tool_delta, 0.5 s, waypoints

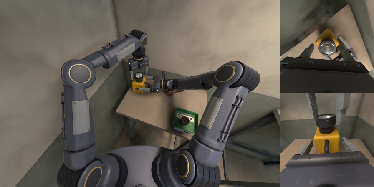R 20 521 496, -95 21 23, 24 0 97, 100. L -9 448 504, 0 100 0, 88 0 48, 90. Base. Camera 1407, 0 79 62, 100 0 0

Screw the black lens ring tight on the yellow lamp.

R527500427499498500500 L488468452500500500500 B500500500
